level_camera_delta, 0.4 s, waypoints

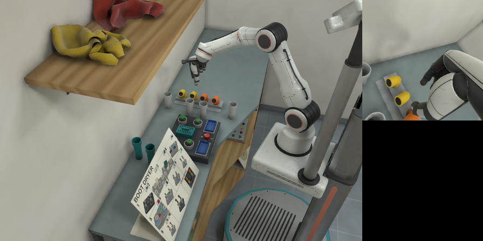R 58 1092 1565, 0 100 0, -21 0 98, 28, tips 21 32 177, 22 101 178, 9 62 105, -14 57 94, -31 55 85. Base. Camera 1283, -1 67 74, 100 2 0

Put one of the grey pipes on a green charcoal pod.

R346535469500493500511t500492500i500507500m500500500r500500500l501500500 B500500500
